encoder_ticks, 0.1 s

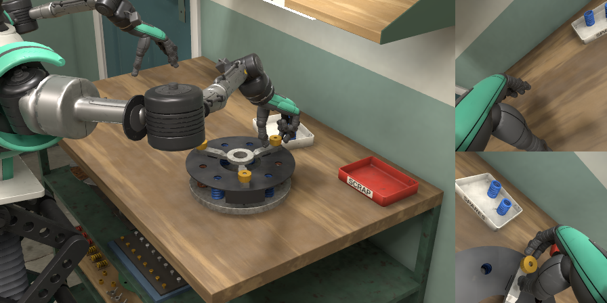R joints 111 62 -108 105 68 -56 49, 571 -258 94, -2 -1 -100, 100 3 -2, 36, tips 15 21 124, 24 72 125, 6 73 125, -10 39 65, -21 39 59. L joints 77 56 -61 126 54 -89 62, 485 154 149, 0 -1 -100, -100 0 0, 96, tips 15 12 123, 21 -106 124, 4 -106 125, -13 -107 122, -28 -104 102. Torso joints 237. Base. Camera -244 -1310 796, 48 73 -48, 84 -55 0
3308,2758,818,3238,2817,1409,2603,36,15,21,124,24,72,125,6,73,125,-10,39,65,-21,39,59,2925,2681,1354,3477,2660,1032,2753,96,15,12,123,21,-106,124,4,-106,125,-13,-107,122,-28,-104,102,237,0,0,2048

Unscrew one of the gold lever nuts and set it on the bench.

3301,2669,825,3231,2717,1197,2987,36,15,21,124,24,71,125,6,72,125,-10,40,66,-21,39,59,2924,2682,1354,3476,2659,1033,2753,96,15,12,123,21,-106,124,4,-106,125,-13,-107,122,-28,-104,102,238,0,0,2048
